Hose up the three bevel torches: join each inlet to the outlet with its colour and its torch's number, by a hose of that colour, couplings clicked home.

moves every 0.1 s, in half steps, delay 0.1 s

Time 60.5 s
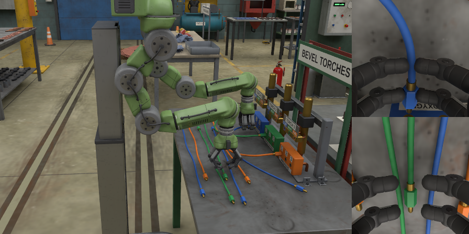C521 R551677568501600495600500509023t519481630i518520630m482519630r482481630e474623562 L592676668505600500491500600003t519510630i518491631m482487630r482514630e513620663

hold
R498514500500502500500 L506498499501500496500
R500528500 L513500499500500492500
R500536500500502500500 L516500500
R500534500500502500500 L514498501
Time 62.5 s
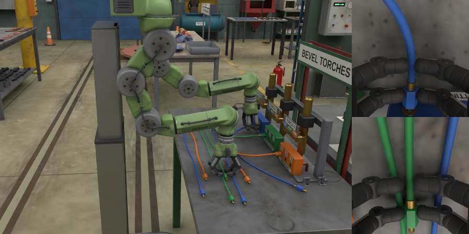C521 R551686568500600495600500507005t518488626i518509627m482514629r482486628e475625562 L598676668508600500491501600003t519510630i518491631m482487630r482514630e516619664

R500510498t500511496 L518498502
Rt500511496i500483489m500476485 L518498500
Ri500482488r500524487 L520496500500500498500
Rt500509496i500481487m500475484 L518496500
Rt500508497i500481487r500525486
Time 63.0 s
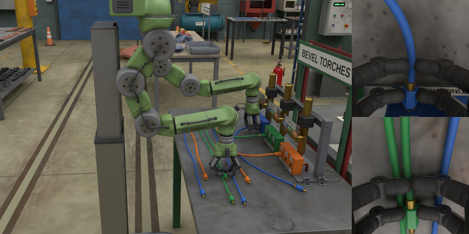C521 R551686568501600495600500507000t519495624i518507628m482513630r482486628e475625562 L600677668508600500491500600003t519510631i518491631m482487630r482514630e519618664

Rm500474484r500526486 L508496500
Rt500507497i500481486m500474483 L502496500
Rr500527485 L498496500
Rt500508496m500474482 L496496499
hold
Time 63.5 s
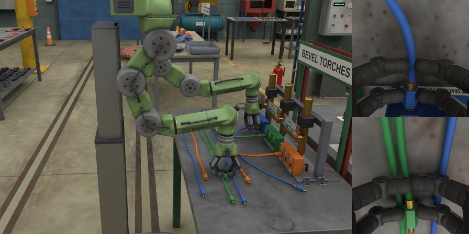C521 R551686568500600495600500506000t519496625i518506629m482512630r482485629e475625562 L600676668508600500491500600003t519510631i518491631m482487630r482514630e518618664

Rr500528484
Ri500480485
Rm500474482
R498508498 Lr500476483
R498492500 Lt500489492i500518487m500517489r500482488
R502470500t500509495e506484501 L498498500t500500497i500502496m500505497r500495496e500508500
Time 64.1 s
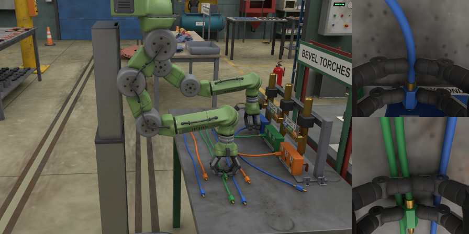C521 R551685568500600495600500507000t519496626i518506629m482512631r482485629e475625562 L600676668508600500491500600003t519510631i518491631m482487630r482514630e518618664

R524438513i500480484m500473481r500529482 L498496500t500508500i500491500m500495501r500504500e500508500
R549418527t500510494i500480484m500473480 L498494500t500509500i500489500m500494501r500506500e502504500
R578430544r500530480 L498492500t500508501i500489500m500493501
R593456553500496500500i500479484 L496490501t500503500i500494500
R591476553500480500500m500472480 L485472501i500499500m500499500r500501500
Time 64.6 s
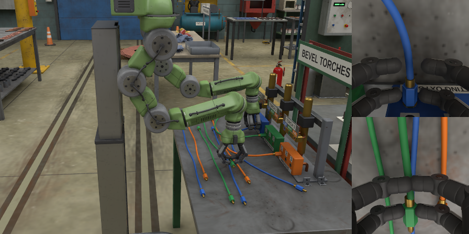C521 R561672572501600495600500507000t519496627i518506629m482512632r482486632e485621563 L600675668509600501491500600021t519519630i518482631m482482631r482518630e518619664

R576484546500462498500 L467458499500498500500
R557490546503450497500r500530478 L445460498500482500500
R544492553503444495500t500511493m500472479 L431472499500462502500
R525496561503444495500 L428484502499450504500
R509498543503464497500 L454494502500464502500
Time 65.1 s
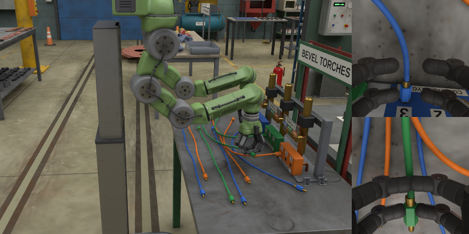C521 R580668586503600496592499538000t519496627i518505629m482512632r482487633e504618568 L591668668509600502479500598022t519519630i518481630m482481631r482520630e509621663

R500500518 L483500502500484502500
L498502500
hold
hold
R496498499500498500500
